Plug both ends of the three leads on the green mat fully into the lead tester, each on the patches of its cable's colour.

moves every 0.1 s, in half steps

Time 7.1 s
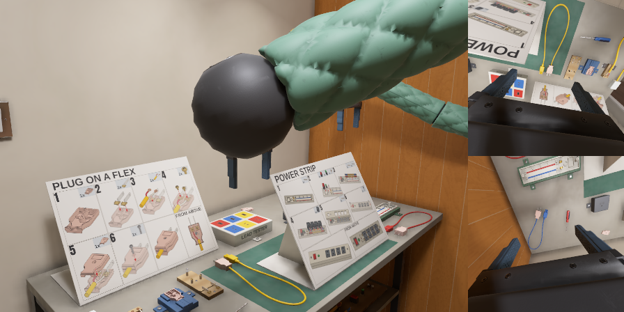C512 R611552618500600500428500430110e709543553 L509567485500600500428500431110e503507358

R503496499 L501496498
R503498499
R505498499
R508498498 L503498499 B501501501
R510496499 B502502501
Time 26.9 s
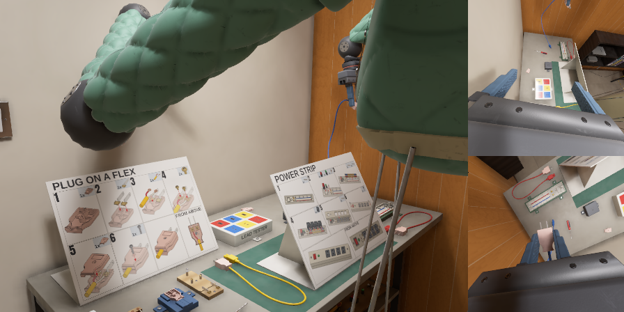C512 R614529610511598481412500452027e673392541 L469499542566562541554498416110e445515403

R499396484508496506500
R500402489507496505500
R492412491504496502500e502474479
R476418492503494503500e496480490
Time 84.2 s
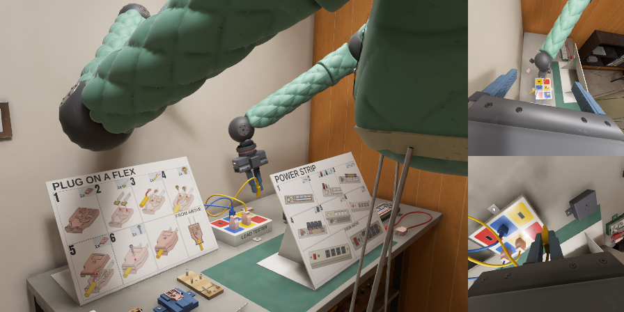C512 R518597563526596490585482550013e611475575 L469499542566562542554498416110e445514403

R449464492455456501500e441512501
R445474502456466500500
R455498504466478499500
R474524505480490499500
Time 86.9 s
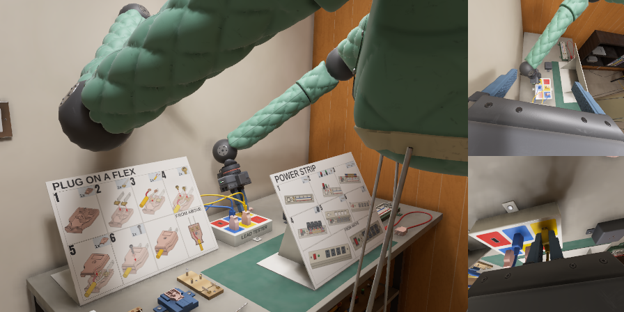C512 R508615563531590469571501571013e593488572 L469499542566562542554498416110e445514403

R503516497
R503522497
R503528497
R503524497
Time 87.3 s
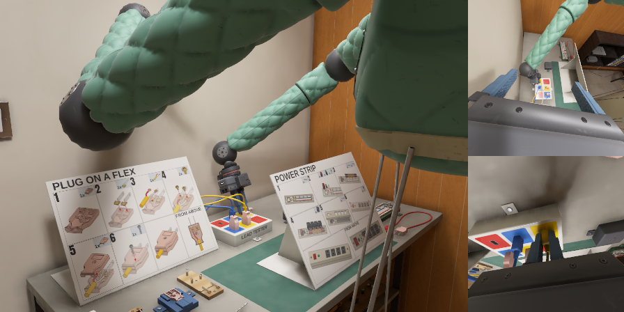C512 R508617563531590468571501571013e591490572 L469498542566562542554498416110e445514403

R503522497
R503516497
R503506497e485506498
R503500497
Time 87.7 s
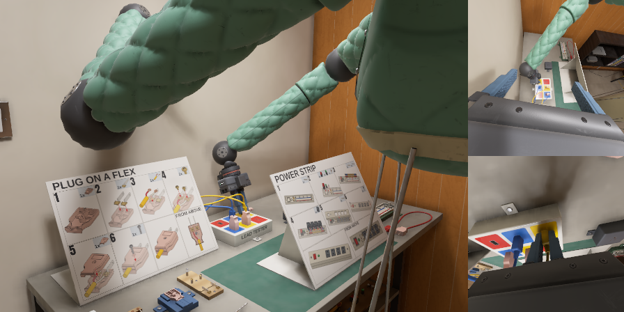C512 R508617563531590468571500570013e591490572 L469499542566562542554498416110e445514404

R503496497
R502494496
hold
hold
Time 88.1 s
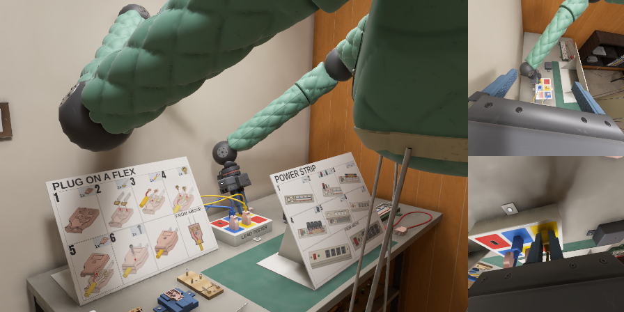C512 R508617563531590468571501571013e592489572 L469499543566562541554498416110e445515403

hold
R502494496500500500511
hold
hold
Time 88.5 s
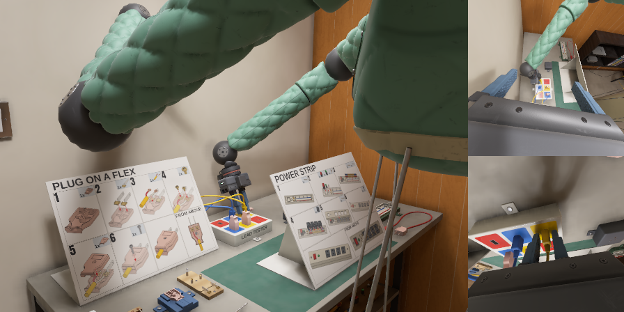C512 R508617563530590469571501571024e592488572 L469499542566562542554498416110e445515403

R501496499
hold
hold
R500494497501500501500
R496482501505500506500
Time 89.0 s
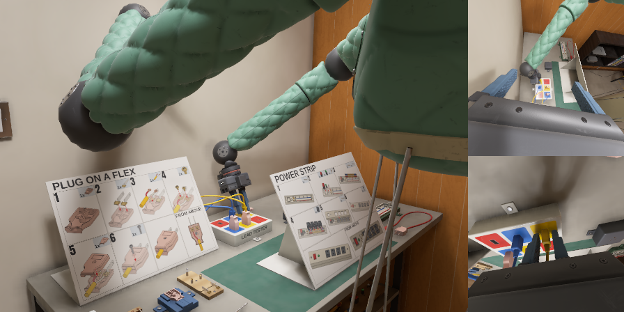C512 R508617563531590468571501571024e592488572 L469499542566562541554498416110e445515403

R491464508512500510500
R485442516520500519500
R481426518526500525500
R485424519522504518500
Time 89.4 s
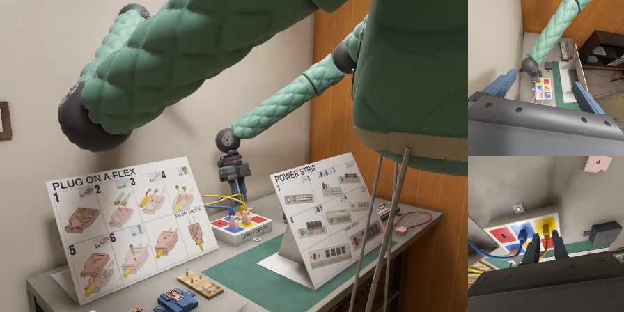C512 R505606566518596481571500571024e601481574 L469499542566562541554498416110e445515403

R497436511513512505500e508472506
R514454503500528489500
R533472494493544474500
R546488488489554464500
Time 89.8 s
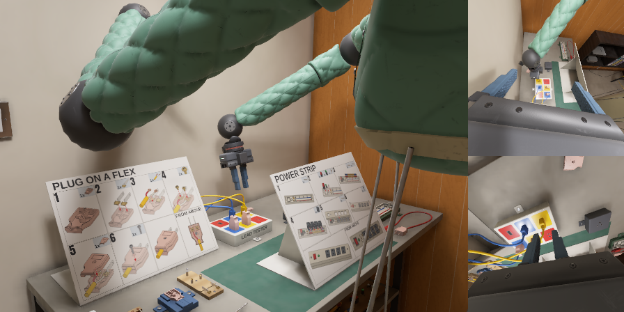C512 R506597568519597482580496560024e604476575 L469499542566562542554498416110e445514403

R552496485487558463500
R553500484487558463500
R554502482487558463500e486518497
R553504481487558463500e486518497
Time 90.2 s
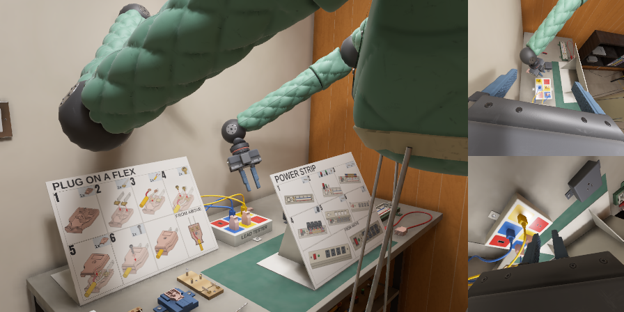C512 R517597566532587463594476524024e605478575 L469499542566562541554498416110e445514403

R549506482489558464500
R549508482489560461500
R550506484489560461500
R549506485487560463500
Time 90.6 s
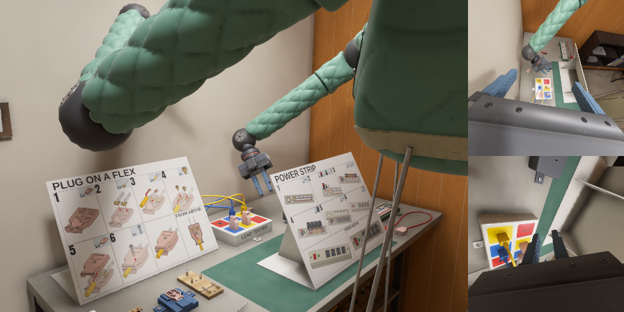C512 R528599562533572439584448483024e609481574 L469499542566562542554498416110e445515403

R547506486489560464500e510516496
R544504486489558464500
R544502486489558461500
R543502488489558461500
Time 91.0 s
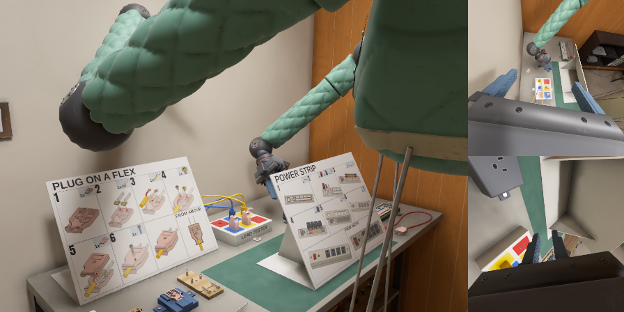C512 R538601559520559421553426458024e617481574 L469499542566562542554498416110e445515403

R541502492489558461500
R541498495486558461500e523506495
R541496495485556460500e523502495
R538492497485556460500e526500495
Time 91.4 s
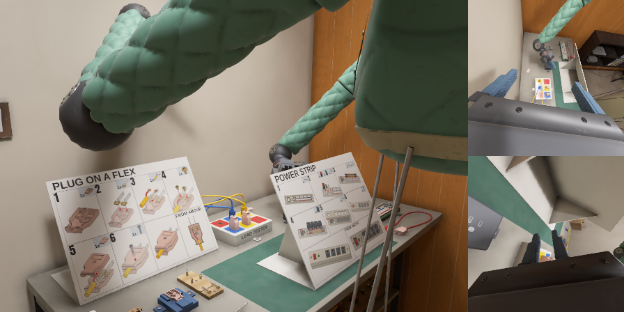C512 R546601559500548412509412453024e625480572 L469499542566562542554498416110e445515403

R540492499485554460500
R541488500485554457500
R538486500483552458500
R534488504484544465500
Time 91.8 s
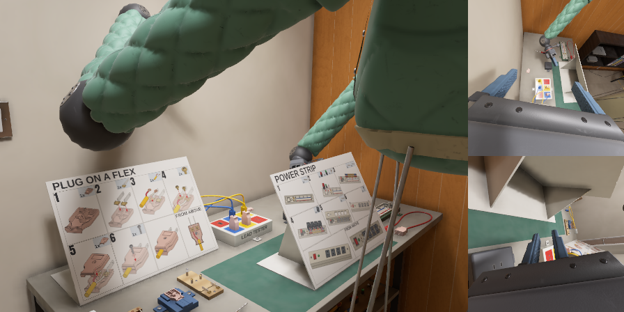C512 R554600559478541411465412468024e636476571 L469499542566562542554498416110e445515403

R525490504487532474500
R521490502488528475500
R521488502490526477500e519504494
R518490502492520483500e522510491
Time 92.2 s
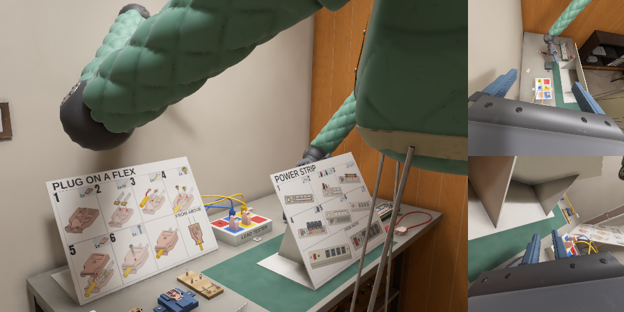C512 R559598560466538414444418486024e643473569 L469499542566562541554498416110e445514403

R516492499493516487500e519516491
R516492499495514488500e514516492
R516492499495514488500e514516492
R513492499495514488500e516518491
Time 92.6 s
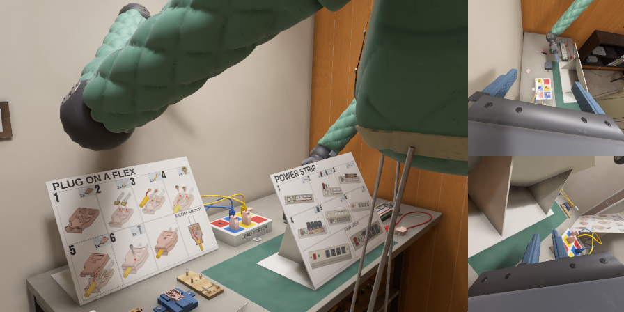C512 R562597561461538416437423494024e649473567 L469499542566562542554498416110e445514403

R514492501493514487500e517520489
R514492501492514488500e513518491
R514494501493514490500e513518491
R511494500496512490500e513518491
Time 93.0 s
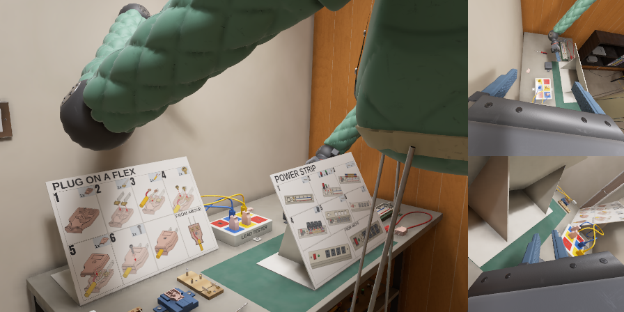C512 R564596561456537418430429505024e654473565 L469499542566562542554498416110e445514403

R514492501496512490500e517518489
R514492501495512491500e519516488
R516494499493512490500e515518489
R514492501493510490500e516516488
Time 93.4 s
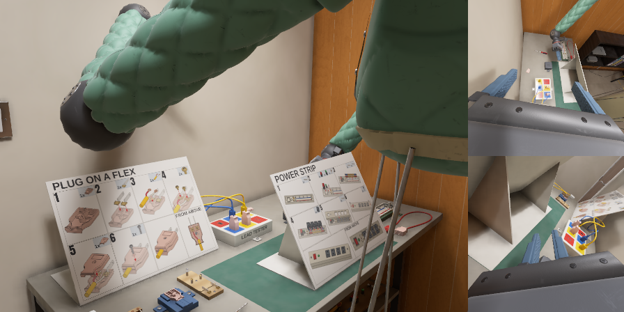C512 R567596562451538421425435515024e659473563 L469499542566562542554498416110e445515403

R514492501495512488500e516522488
R516494499496512490500e520520487
R516492499495512491500e522516485
R518494499495510491500e518524487
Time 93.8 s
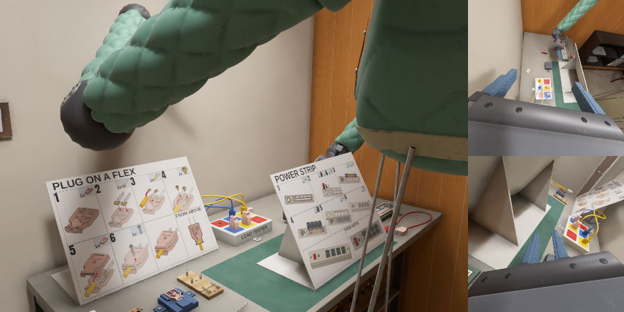C512 R570595563448538424422442524024e663472561 L469499542566562541554498416110e445515403

R520492501493510490500e520522484
R521494499495512488500e526522481
R520494498495512488500e526524481
R523492498493512490500e528524480
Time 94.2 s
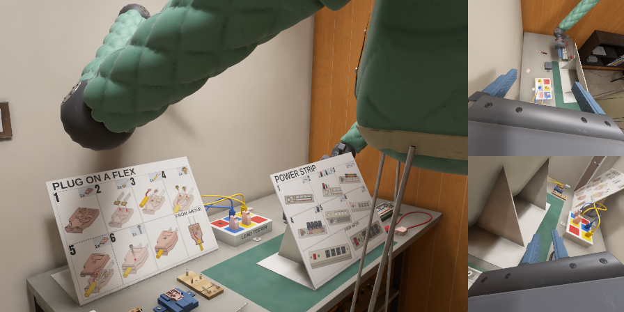C512 R574594563445540426420449533024e667471559 L469499542566562541554498416110e445515403

R523490498495512491500e529524478
R524490497495512491500e535522476
R524488497493512490500e528520480
R530490497493512487500e534522474
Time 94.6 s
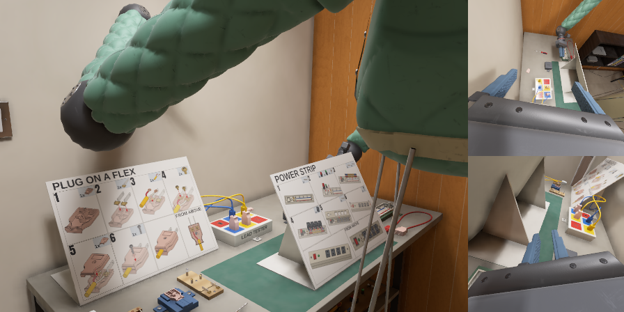C512 R578594564442540429420457542024e672470557 L469499542566562541554498416110e445515403

R538492497493514487500e544518468
R544498495492516486500e541520470
R540494496492516486500e529510478
R535494497492514486500e522504482
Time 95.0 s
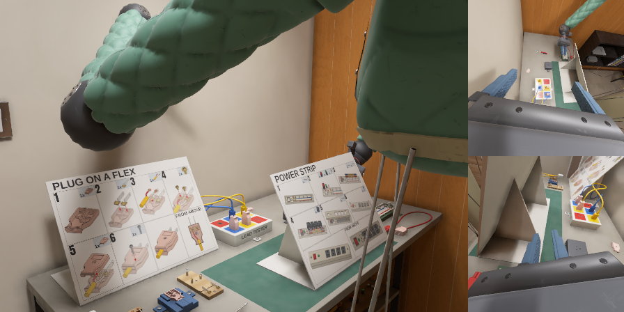C512 R586594564439543434421468552024e681470550 L469499542566562542554498416110e445515403

R540498496492514486500e525506480
R563506494492518483500e547522457
R588514489491522478500e575544422
R608522482490522477500e583558404
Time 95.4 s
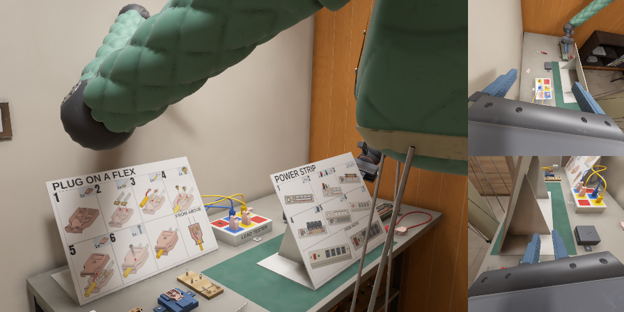C512 R599596563436547439425482564024e694474538 L469499542566562541554498416110e445514403

R617528479492518480500e573562402
R620534476494514481500e563568398
R618540475495510486500e554582387
R614546471496508487500e543594384
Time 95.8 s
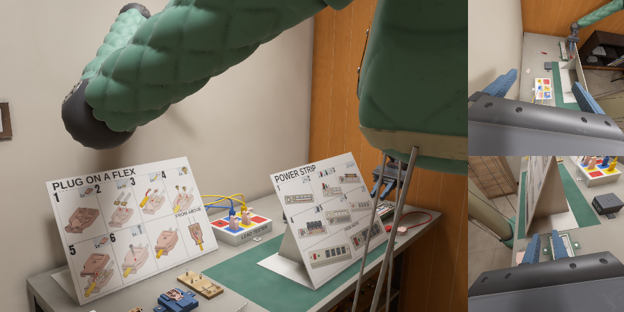C512 R624604559437553443431495573024e711487514 L469498542566562542554498416110e445514403

R603546470499506490500e527592393
R587544471499502493500e512584413
R562534476499500496500e498570439
R536522483e491552464
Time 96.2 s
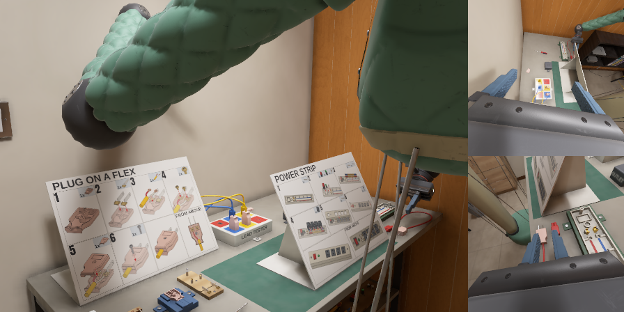C512 R642613554438555444433500574024e715503493 L469499542566562542555498416110e445514403

R518514487e491538478
R507508490e491532487
R502504493e489530491
Re487524498
